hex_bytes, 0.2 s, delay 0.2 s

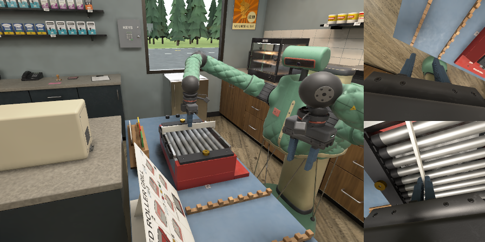R 40 427 942, -1 100 0, 27 0 -96, 5. L 337 332 475, 0 100 0, -50 0 86, 42. Base. Camera 613, 0 40 92, 100 0 0

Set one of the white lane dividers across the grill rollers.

7F8803834800800800FF68008008008008008009EC800800800
